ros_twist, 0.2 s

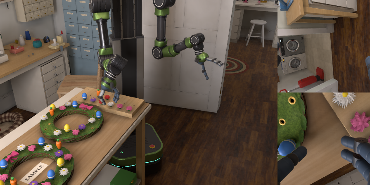R 544 -274 984, 1 0 -100, -29 96 0, 51, tips 0 -35 145, 12 34 147, -12 34 147. L 459 438 1048, 71 41 -56, -49 -28 -83, 126, tips 0 75 145, 12 -74 147, -12 -74 147. Base. Camera 1951 -511 1795, -85 25 -47, 28 96 0

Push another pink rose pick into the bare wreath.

right_twist: {linear: {x: -0.100, y: 0.154, z: -0.015}, angular: {x: 0.00, y: 0.00, z: 0.07}}
right_gripper: {position: 0.051}
right_thumb: {thumb_x: 0.000, thumb_y: 0.000, thumb_z: 0.000}
right_index: {index_x: 0.000, index_y: 0.000, index_z: 0.000}
right_middle: {middle_x: 0.000, middle_y: 0.000, middle_z: 0.000}
left_twist: {linear: {x: 0.000, y: 0.002, z: -0.001}, angular: {x: 0.00, y: 0.00, z: 0.00}}
left_gripper: {position: 0.126}
left_thumb: {thumb_x: 0.000, thumb_y: 0.000, thumb_z: 0.000}
left_index: {index_x: 0.000, index_y: 0.000, index_z: 0.000}
left_middle: {middle_x: 0.000, middle_y: 0.000, middle_z: 0.000}
cmd_vel: {linear: {x: 0.000, y: 0.000}, angular: {z: 0.00}}
